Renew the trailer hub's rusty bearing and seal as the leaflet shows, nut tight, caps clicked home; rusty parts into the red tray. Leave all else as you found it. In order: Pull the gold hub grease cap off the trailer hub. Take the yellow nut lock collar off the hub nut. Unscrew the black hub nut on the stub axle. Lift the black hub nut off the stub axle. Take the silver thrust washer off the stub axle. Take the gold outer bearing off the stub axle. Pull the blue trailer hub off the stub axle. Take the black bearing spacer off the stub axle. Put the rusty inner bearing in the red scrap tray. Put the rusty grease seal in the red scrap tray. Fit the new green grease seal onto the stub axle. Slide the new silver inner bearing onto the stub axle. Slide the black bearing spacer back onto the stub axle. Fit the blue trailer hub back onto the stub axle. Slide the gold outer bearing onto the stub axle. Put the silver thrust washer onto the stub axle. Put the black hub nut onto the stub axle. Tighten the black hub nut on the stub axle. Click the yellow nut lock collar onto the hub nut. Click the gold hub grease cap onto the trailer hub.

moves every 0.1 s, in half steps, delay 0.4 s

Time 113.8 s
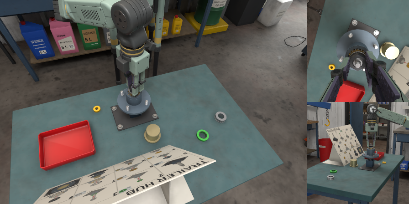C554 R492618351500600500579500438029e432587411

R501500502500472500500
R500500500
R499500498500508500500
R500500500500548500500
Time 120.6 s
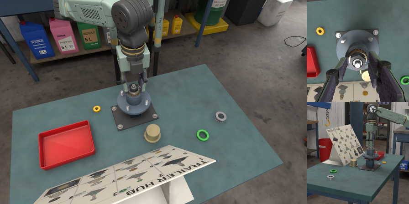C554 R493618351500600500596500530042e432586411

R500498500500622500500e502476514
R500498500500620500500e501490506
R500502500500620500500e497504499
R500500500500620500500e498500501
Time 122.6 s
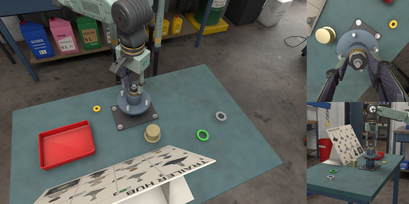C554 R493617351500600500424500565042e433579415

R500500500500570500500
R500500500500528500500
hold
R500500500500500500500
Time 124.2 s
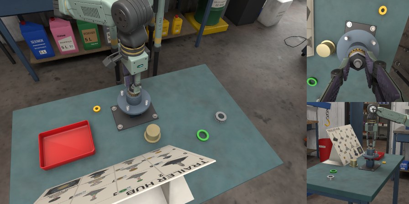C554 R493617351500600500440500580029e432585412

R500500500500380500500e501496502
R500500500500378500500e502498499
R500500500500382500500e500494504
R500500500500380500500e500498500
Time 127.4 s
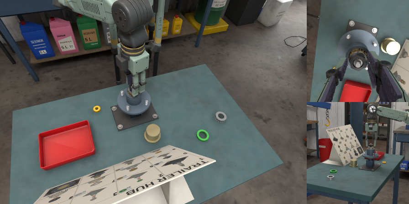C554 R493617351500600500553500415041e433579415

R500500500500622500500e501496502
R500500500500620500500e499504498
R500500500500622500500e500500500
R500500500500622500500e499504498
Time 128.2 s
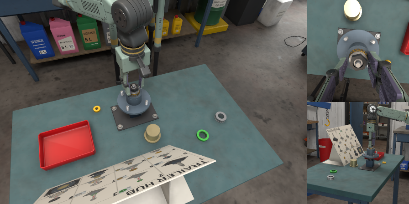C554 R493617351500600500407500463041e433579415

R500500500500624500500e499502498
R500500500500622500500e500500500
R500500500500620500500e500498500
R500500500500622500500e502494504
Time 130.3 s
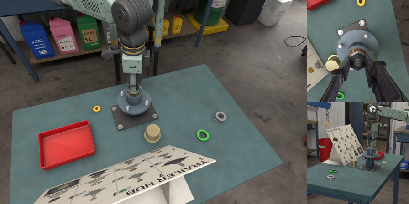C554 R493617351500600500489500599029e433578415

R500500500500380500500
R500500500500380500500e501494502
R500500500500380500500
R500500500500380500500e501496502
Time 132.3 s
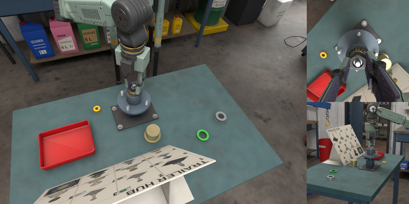C554 R492617351500600500597500476029e433587410

R499500498500500500500
hold
R500500500500508500500e500492504
R500500500500548500500e499480512
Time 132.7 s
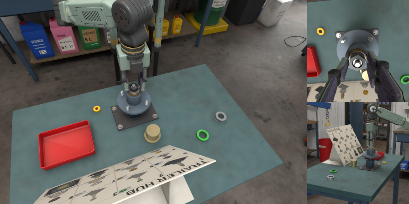C554 R493617351500600500596500529041e433591409

R500500500500592500500
R498500501500618500500
R500500500500622500500
R500500500500624500500
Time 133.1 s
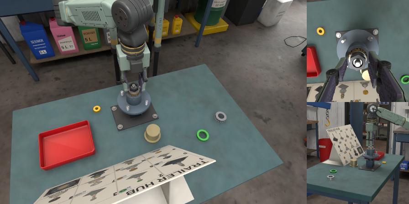C554 R493617351500600500596500528041e433590409

R500498500499620498500
R500500500499622498500e501476515
R500500500500618500500e502486508
R500500500500622500500e500500500
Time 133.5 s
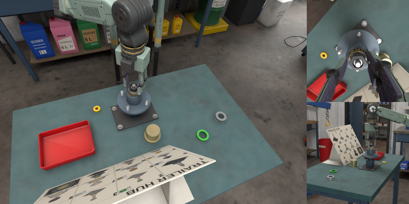C554 R492617351499600500593501464041e433583412

R500500500500620500500e498502501
R500500500500620500500e497506499
R500500500500622500500e501496502
R500500500500620500500e499498503
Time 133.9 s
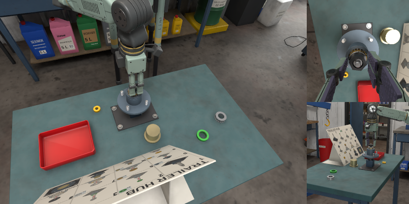C554 R493617351500600500522500402041e434578415

R500500500500620500500e500502500
R500500500500620500500e500502500
R500500500500618500500e499504498
R500498500500622500500e499496503
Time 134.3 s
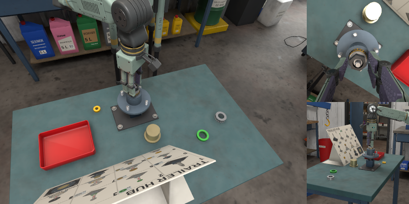C554 R493617351500600500439500420041e433578415

R500500500500622500500e500500500
R500500500500620500500e501496502
R500502500500622500500e499504498
R500500500500620500500e499504498
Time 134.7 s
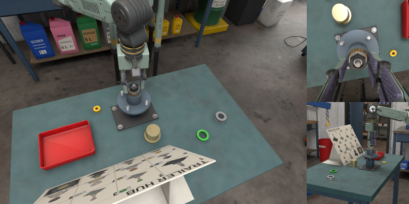C554 R493617351500600500400500494041e433579415

R500500500500620500500e499502498
R500500500500620500500e503488505
R500500500500614500477e501496502
R500500500500574500500
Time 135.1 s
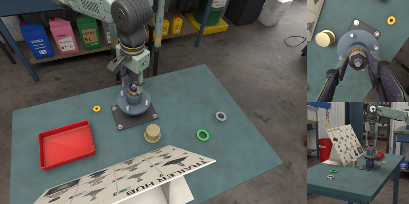C554 R493617351500600500432500573041e433578415

hold
R500500500500506500500
hold
hold
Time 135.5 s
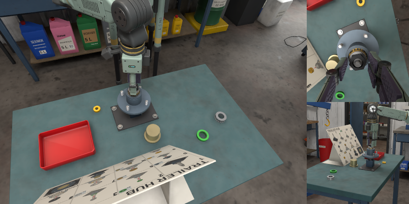C554 R493617351500600500510500600041e433578416

hold
hold
hold
hold
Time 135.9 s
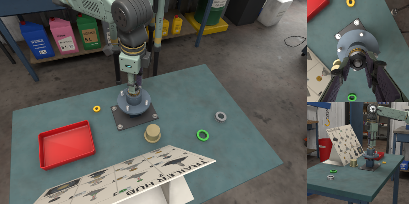C554 R493617351500600500523500597030e433577416

R500500500500452500500
R500500500500406500500e495536480
R500500500500386500500
R500500500500382500500
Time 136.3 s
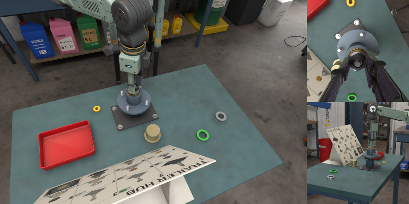C554 R493617351500600500523500597029e433577416

R500500500500384500500
R500500500500384500500e500514491
R500500500500384500500
R500500500500384500500e501494502
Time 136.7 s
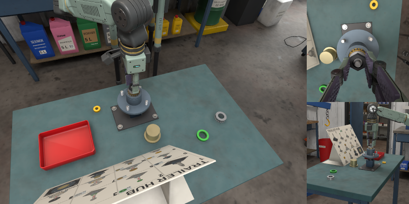C554 R493617351500600500460500592029e433583413

R500500500500382500500
R500500500498384501500e501494502
R500500500500382500500e500498500
R502500499500384500500e500500500
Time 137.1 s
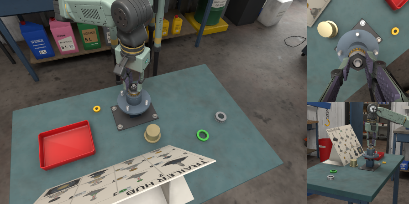C554 R493617351500600500409500541029e432588410

R502500499500384500500e501496502
R502500499500380500500e500500500
R502500499500382500500e499496503
R502500499500384500500
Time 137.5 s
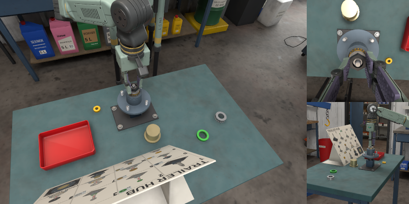C554 R492617351500600500409500459029e432587411

R502500499500382500500e501498502
R503500501500382500500
R501500502500384500500e499496503
R501498502500382500500e500498500
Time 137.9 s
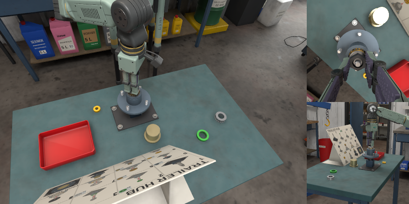C554 R492617351500600500469500405029e432587411

R501498502500384500500e502490504
R501498502500382500500e501496502
R501496502500382500500e502498499
R500494500502390499500e502498499
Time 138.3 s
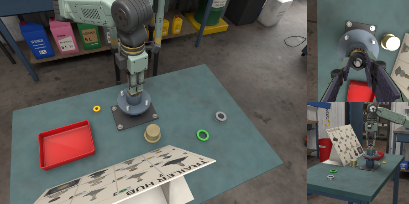C554 R492617351500600500559500419029e433587410

R500494500502422499500
R500496500500464500500
R500498500498488501500
hold
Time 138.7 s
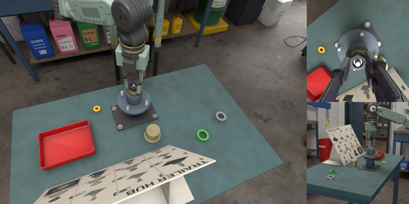C554 R493616351500600500600500491029e432587411

hold
R500486500
R499472498
R500464491500506500500
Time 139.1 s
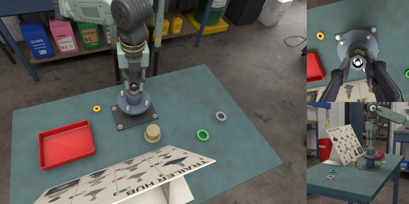C554 R493616351500600500598500517029e433587410

R496470478500514500500
R490486447500532500500
R486506420500550500500
R486526405500568500500
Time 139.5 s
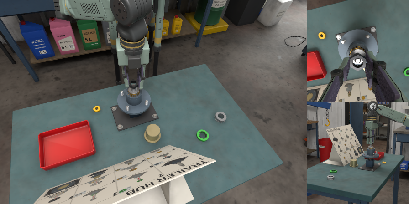C554 R492612350500600500599500517029e433586410

R485544408498578501500
R485562418498588501500
R488578433496590502500
R492590451496590502500
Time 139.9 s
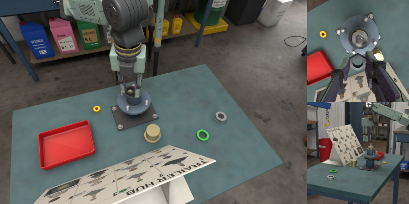C554 R491610338501600501599500490029e440583406

R494598463498588501500
R497604475500584500500
R498606486500576500500
R499592494497558499500
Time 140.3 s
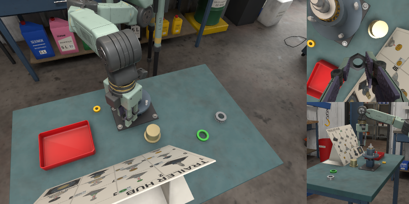C554 R488624322500600501575500433029e447587399

R498578496497542499500
R499554498500522500500
R500534500
R501518502
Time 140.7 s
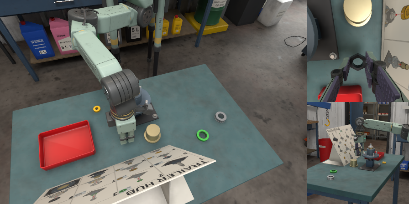C554 R487643318500600501531501405029e446595396

R500512500500500500512
hold
R500502500
hold
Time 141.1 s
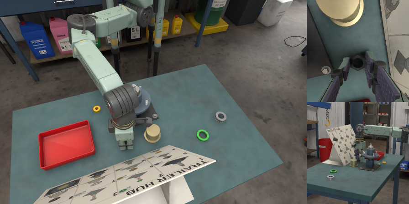C554 R487656317500600500512500401029e444600396

hold
hold
R500478500500500500510
R500452500
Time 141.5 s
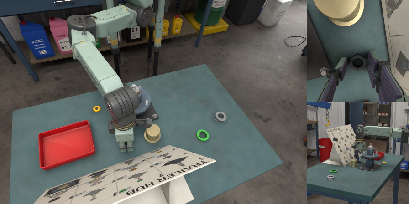C554 R487657317500600501512501401042e444601396

R499422503
R494406507
R491394513
R486390522
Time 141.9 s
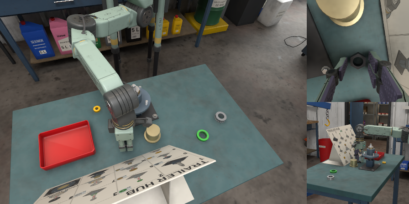C554 R487654317500600500512500401044e444601396

R483398535
R479404550500500500500
R485418567e470448550
R495430582
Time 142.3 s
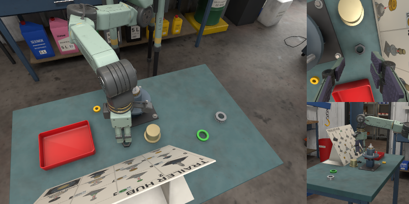C554 R486634319500600500512500401051e446592398

R514452591
R533468593
R547490575
R549508556e488506508
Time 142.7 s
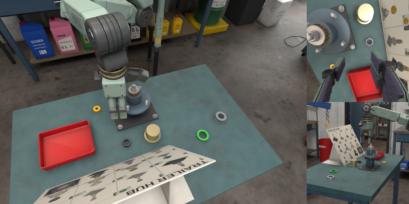C554 R483617329500600499512499401051e442581406

R535530532e486532489
R517546512e485538487
R505544502e489528492
R500534500
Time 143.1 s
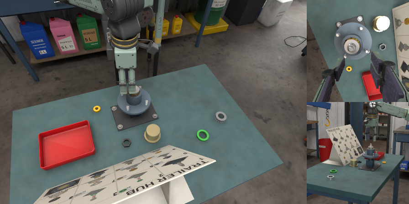C554 R488609347500600499512499401051e436575416

R500520500
R500512500
R500506500
hold
